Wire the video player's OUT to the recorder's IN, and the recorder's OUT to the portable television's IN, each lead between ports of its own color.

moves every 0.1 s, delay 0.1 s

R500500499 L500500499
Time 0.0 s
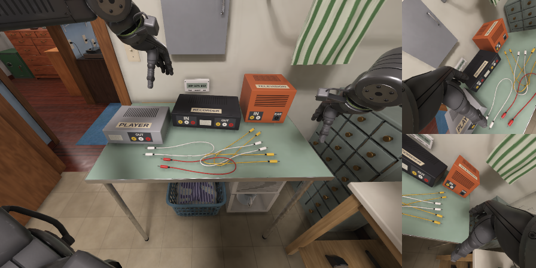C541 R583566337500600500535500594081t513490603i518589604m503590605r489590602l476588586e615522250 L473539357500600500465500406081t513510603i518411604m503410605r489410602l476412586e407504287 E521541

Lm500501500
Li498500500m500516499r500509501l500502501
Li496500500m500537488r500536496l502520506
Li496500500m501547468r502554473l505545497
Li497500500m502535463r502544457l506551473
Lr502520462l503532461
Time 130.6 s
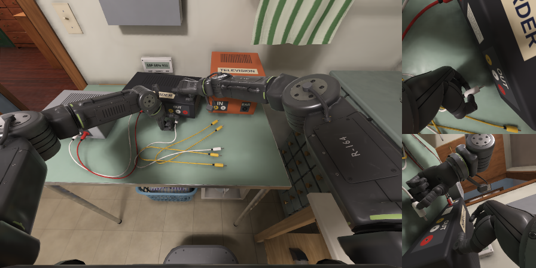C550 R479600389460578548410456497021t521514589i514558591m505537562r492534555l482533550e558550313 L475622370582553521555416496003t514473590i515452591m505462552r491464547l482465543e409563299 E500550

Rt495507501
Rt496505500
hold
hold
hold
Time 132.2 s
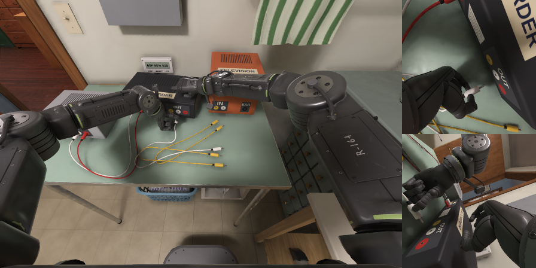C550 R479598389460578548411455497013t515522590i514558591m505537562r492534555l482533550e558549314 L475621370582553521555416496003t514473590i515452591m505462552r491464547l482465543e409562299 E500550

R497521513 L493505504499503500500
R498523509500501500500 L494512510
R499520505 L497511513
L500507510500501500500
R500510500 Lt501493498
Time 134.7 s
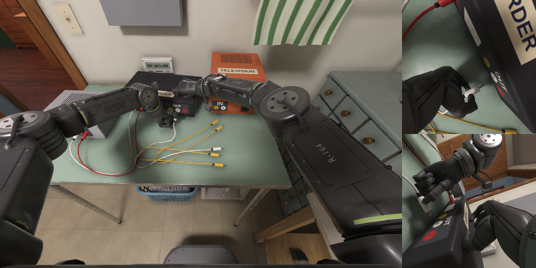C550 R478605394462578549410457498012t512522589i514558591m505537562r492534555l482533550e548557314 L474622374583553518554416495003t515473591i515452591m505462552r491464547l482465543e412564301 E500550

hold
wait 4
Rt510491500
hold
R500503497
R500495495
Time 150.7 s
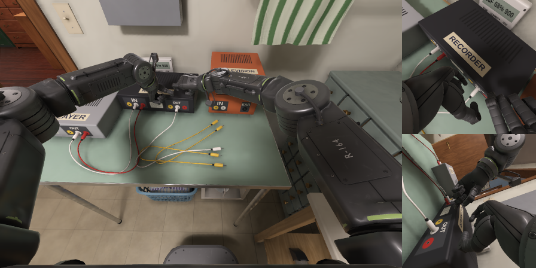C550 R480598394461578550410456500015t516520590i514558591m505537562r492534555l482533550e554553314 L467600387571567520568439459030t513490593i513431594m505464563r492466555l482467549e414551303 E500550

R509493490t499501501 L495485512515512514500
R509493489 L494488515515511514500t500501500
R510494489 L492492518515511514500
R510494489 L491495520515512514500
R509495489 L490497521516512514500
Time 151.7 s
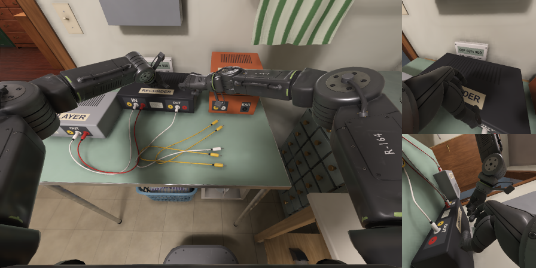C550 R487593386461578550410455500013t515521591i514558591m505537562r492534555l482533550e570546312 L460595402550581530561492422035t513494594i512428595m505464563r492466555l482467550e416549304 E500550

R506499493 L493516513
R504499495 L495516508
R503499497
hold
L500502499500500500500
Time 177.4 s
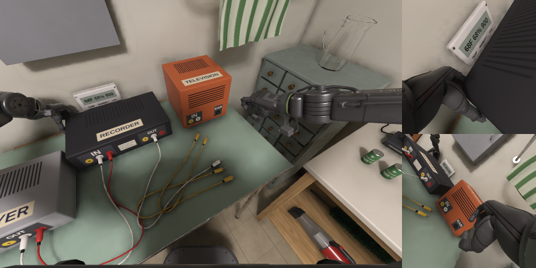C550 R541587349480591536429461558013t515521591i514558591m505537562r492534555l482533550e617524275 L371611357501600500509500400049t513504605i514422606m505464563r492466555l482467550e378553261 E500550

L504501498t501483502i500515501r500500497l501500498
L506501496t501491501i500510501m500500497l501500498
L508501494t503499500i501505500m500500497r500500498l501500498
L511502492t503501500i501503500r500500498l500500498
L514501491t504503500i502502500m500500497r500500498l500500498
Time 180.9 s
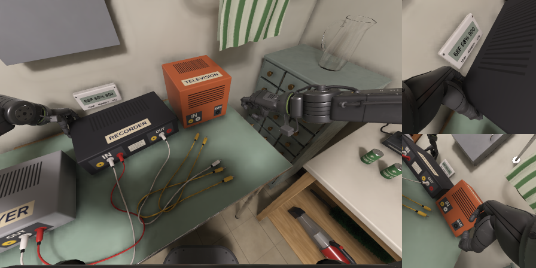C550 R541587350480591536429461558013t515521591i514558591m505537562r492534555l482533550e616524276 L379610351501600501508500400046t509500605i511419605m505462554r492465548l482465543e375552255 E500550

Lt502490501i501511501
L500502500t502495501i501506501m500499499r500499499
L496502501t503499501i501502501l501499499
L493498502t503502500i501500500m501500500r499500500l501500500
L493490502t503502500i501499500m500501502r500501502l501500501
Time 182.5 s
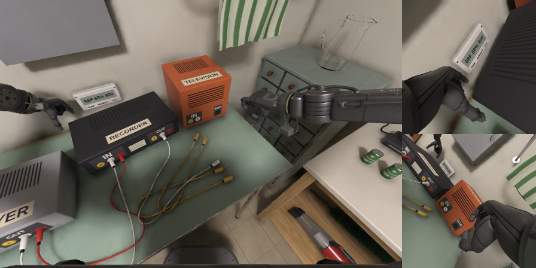C550 R541587349480591536429461558013t515521591i514558591m505537562r492534555l482533550e616524276 L377600352501600500508500400048t513503605i512420605m505463563r491467556l482468550e375551254 E500550

R501505499 L546498502503486496500t500489488i500509491
R501506499 L557498503504483494500t500490492i501510496
R501506499 L564497503504481493500t501490497i501510499
R500507499 L568497503505480493500t501494499i501505500
R500507499 L569497503505480493500i501504500
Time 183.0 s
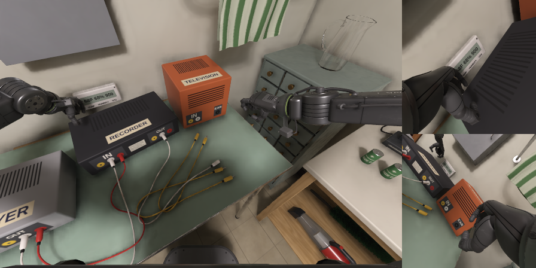C550 R541589350480591536429461558013t515521591i514558591m505537562r492534555l482533550e617526276 L395599354506600504527503404022t513486591i514438591m505463563r491467556l482468550e376551257 E500550

R500507499 L569498503505480493500e513498535
R500507499 L569497503505479492500i500502500e519499539
R500507499 L569497503505479492500t500498500e523499544
R500507499 L569498503505479492500t501496500e528496549
R500507499 L570498503505479492500t500498499i500503499e535485551
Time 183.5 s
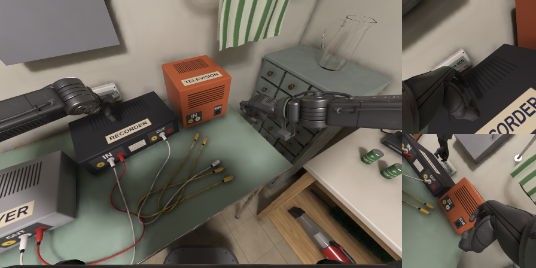C550 R541592350480591536429461559013t515521591i514558591m505537562r492534555l482533550e617528277 L423598356513598514553505416017t514482591i514442591m505463563r491467556l482468550e381551271 E500550

R501507499 L570498503504480493500t500501500i500501500e545464554
R501507499 L569497503504479493500t500497499i501503499e556451554
R501507499 L567496503504479494500t501490497i502508496m500500497r500500498l500500498e566444550
R500506499 L562496502505480494500t500498500i500499500m500501500r500499500l500499500e569448541
R500505499 L557497502504482494500m500500501e570457533
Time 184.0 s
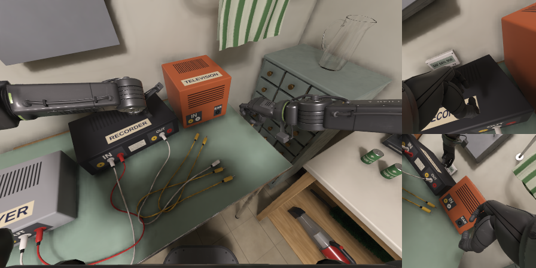C550 R541594349480591536429461559013t515521591i514558591m505537562r492534555l482533550e618531277 L452597358518595524576502435009t514477589i515447590m505463562r491467555l482468550e400538293 E500550

R500505498 L546498501504485495500r500500501l500500501e559467522
L535498500502489496500e547476514
R499502499 L521499500502493498500e532485508
R499501499
L504500499
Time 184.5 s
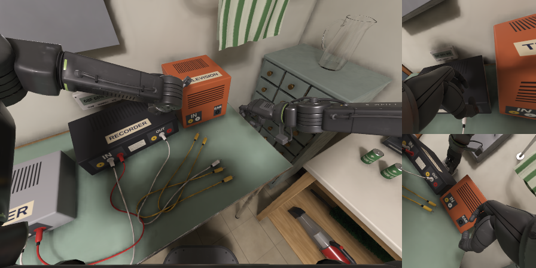C550 R541596349480591536429461558013t515521591i514558591m505537562r492534555l482533550e618533277 L470596360518593532587500451012t514478590i515443591m505463563r491466556l482467550e422525303 E500550

hold
hold
hold
B497496502
B492487507
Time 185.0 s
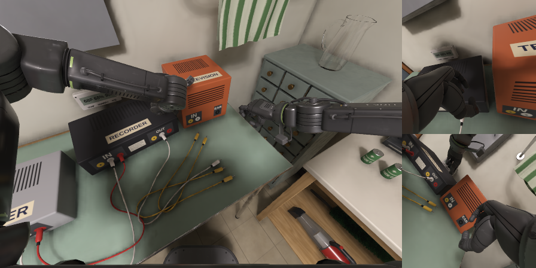C550 R541596349480591536429461558013t515521591i514558591m505537562r492534555l482533550e618533277 L472595360518593533588500452012t514478590i515443591m505463563r491466556l482467550e424524303 E500550

B485475514
L503499497500500500500 B478464520
B473455524
B470450527
B469448528
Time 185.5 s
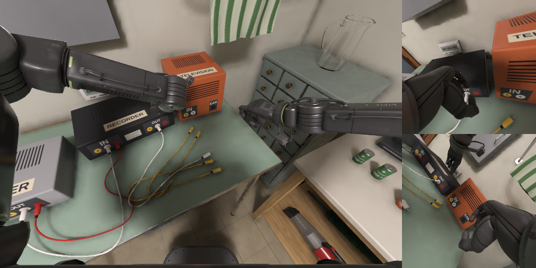C550 R541596349480591536429461558013t515521591i514558591m505537562r492534555l482533550e616533278 L472595360518593533588500452012t514478590i515443591m505463563r491466556l482467550e422524306 E500550

B469449528
B471453526
B476460522
B482469517
B488480511
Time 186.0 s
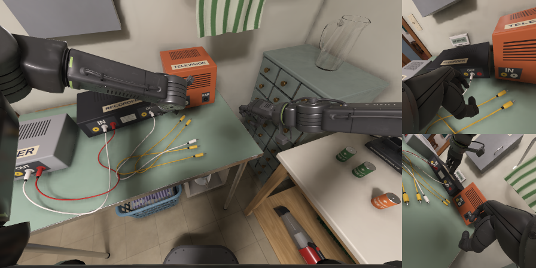C550 R541596350479591536429461558013t515521591i514558591m505537562r492534555l482533550e616533278 L471595360518593533588500452012t514478590i515443591m505463563r491466556l482467550e422524305 E500550

hold
hold
hold
hold
hold
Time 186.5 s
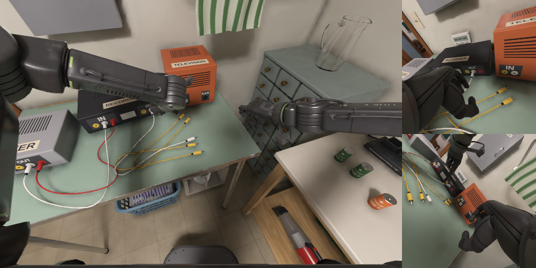C550 R541596349480591536429461558013t515521591i514558591m505537562r492534555l482533550e618533277 L472596360518593533588500452012t514478590i515443591m505463563r491466556l482467550e425524303 E500550

hold
hold
hold
hold
hold
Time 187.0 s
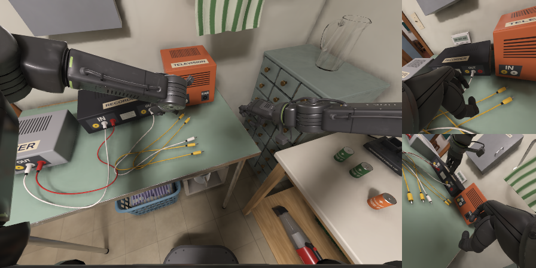C550 R541596349480591536429461558013t515521591i514558591m505537562r492534555l482533550e618533277 L472596360518593533588500452012t514478590i515443591m505463563r491466556l482467550e424524303 E500550

L500509505e507499502
L500518512e514501505
L500531523e517513510
L501541530e519526514
L501545533e517536515
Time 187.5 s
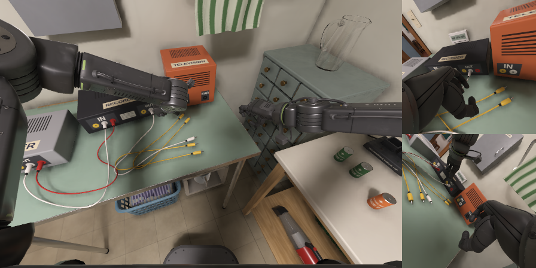C550 R541596349480591536429461558013t515521591i514558591m505537562r492534555l482533550e618533277 L472602365518593532588500452012t514478590i515443591m505463563r491466556l482467550e427525305 E500550

L500545532
L500536526
L499527519
L500516511
hold
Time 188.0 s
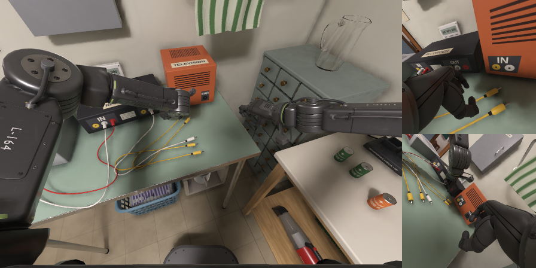C550 R541596349480591536429461558013t515521591i514558591m505537562r492534555l482533550e618533277 L472617376518593532588500452012t514478590i515443591m505463563r491466556l482467550e434538310 E500550

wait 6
L499501499
hold
hold
L501504504499500497500
L504508510497500494500
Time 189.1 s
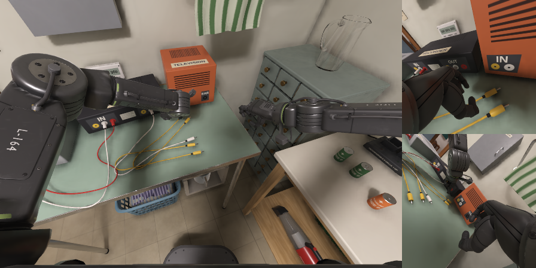C550 R541596349480591536429461558013t515521591i514558591m505537562r492534555l482533550e618533277 L472618377518593533588500452012t514478590i515443591m505463563r491466556l482467550e434540310 E500550

L508514517495500490500e501522502
L510519522493501487500e501531502
L509524520494501488500e505532502
L506525516496500491500
L504522509
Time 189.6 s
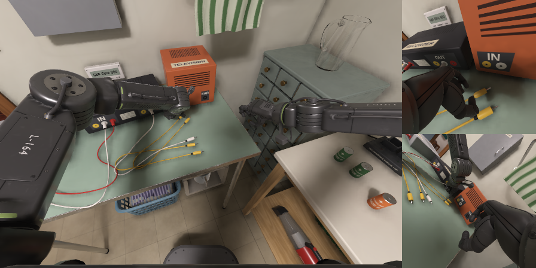C550 R541596349480591536429461558013t515521591i514558591m505537562r492534555l482533550e618533277 L475624383530592526587485452012t514478590i515443591m505463563r491466556l482467550e435549311 E500550

L503517504
L501510501
hold
hold
hold
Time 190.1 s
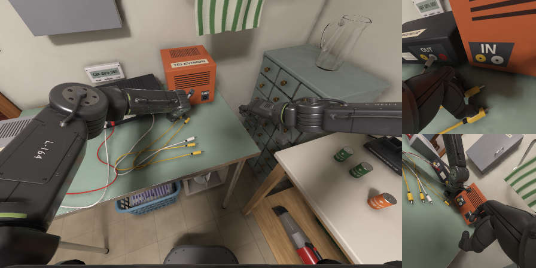C550 R541596349480591536429461558013t515521591i514558591m505537562r492534555l482533550e618533277 L476630386534591525586481453012t514478590i515443591m505463563r491466556l482467550e438554311 E500550

L499502499502500503500t501498500i500502500
L499502499504500507500t500495500i500504500
L500502499505500509500i500504501e507504500
L500501499505500509500t500497500i500504501
L500501499504500507500t500498500i500505500
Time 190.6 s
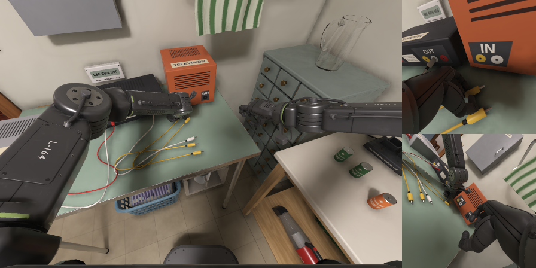C550 R541596349480591536429461558013t515521591i514558591m505537562r492534555l482533550e618533277 L476630386527592528587489452006t514474590i515447592m505463563r491466556l482467550e439555311 E500550

L500501499i500505500
Lt500498500i501505500
Lt500499499i500503498m500500499
Lt501493496i502508495m500500497r500500498l501500498
Lt502486492i503513491
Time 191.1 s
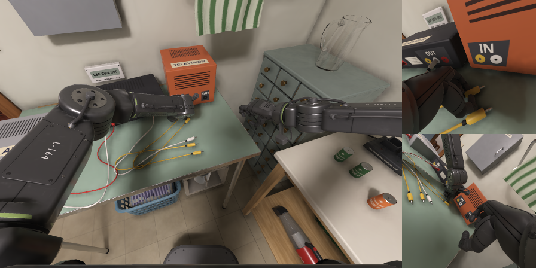C550 R541596349480591536429461558013t515521591i514558591m505537562r492534555l482533550e618533277 L476630386523592530587494452003t514473590i515451592m505463562r491466556l482467550e441556312 E500550

Lt502485492m500500497r500500497
Lt502484492i503515492m500500497l501500498
Lr500500498
Li503515491m500500497r500500498l500500498
Lt502484491r500500498l500500498
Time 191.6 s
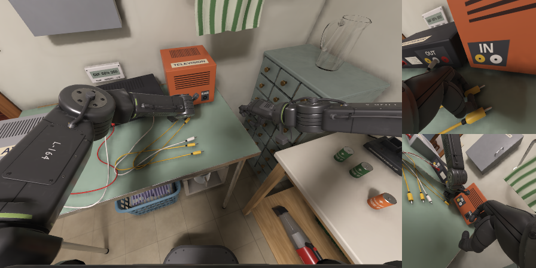C550 R541596349480591536429461558013t515521591i514558591m505537562r492534555l482533550e618533277 L476630386523592530587494452001t515472590i515453592m506463558r492467552l483467547e441556312 E500550

hold
L499498499m500500498r500500498l500499498
L498490497
L497480495500500499500
L494471491499499497500m500499498r500499498l500499499
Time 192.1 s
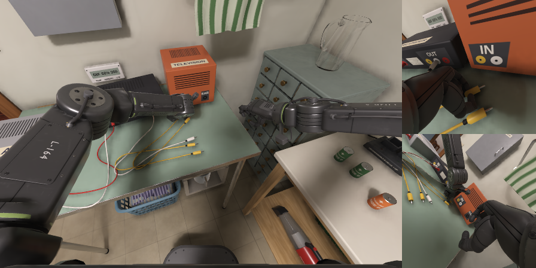C550 R541596349479591536429461558013t515521591i514558591m505537562r492534555l482533550e618533277 L476629386523592530587494452001t515472590i516452592m506463555r492467550l482466544e440555311 E500550

L491468488498497493500
L490473488496494488500
L490480489494492483500
L491485490493491480500
L490486490493490479500
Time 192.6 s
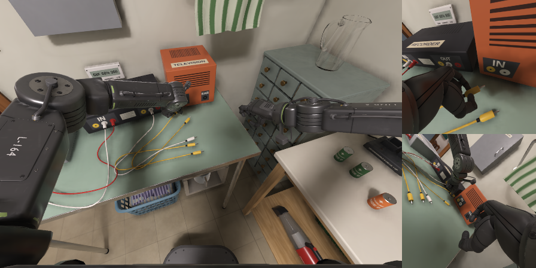C550 R541596349479591536429461558013t515521591i514558591m505537562r492534555l482533550e618533277 L473618382532590529589483457002t515472590i516452592m506462553r492466548l482465544e430548310 E500550

L490486489493490479500
L489485487493489479500
L488484486493490479500
L487483485493490479500e468497485
L487482485493490479500e469497484
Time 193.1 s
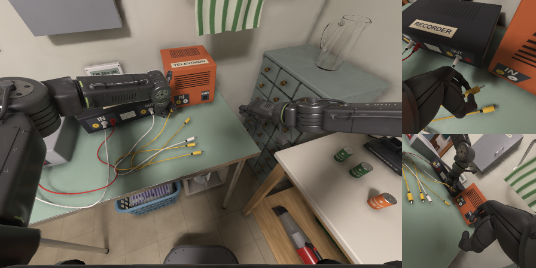C550 R541596349479591536429461558013t515521591i514558591m505537562r492534555l482533550e618533277 L470611377555579527583451474002t515472590i516452592m506462553r492466548l482465544e417548305 E500550

L487482484492490479500e470498483
L487482484493490479500
L488483484493490479500
L488485485493490480500
L490487486494492483500
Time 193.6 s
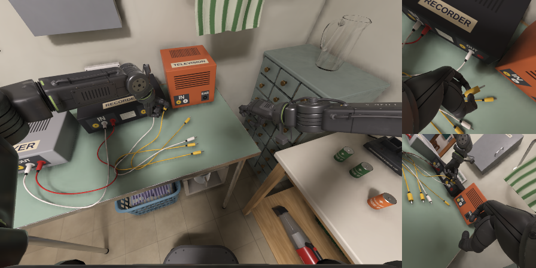C550 R541596349479591536429461558013t515521591i514558591m505537562r492534555l482533550e618533277 L465603371572563530567427492002t515472590i516452592m506462553r492466548l482465544e405547298 E500550

L492490489495494486500
L494492492497496491500
L497495495498498494500
hold
hold
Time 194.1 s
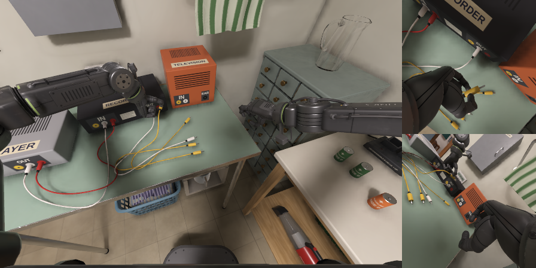C550 R541596349480591536429461558013t515521591i514558591m505537562r492534555l482533550e618533277 L463599368579552532555416500002t515472590i516452592m506462553r492466548l482465544e398548293 E500550

L500501499500500500500
hold
hold
B501500504
B505499515
B509497529
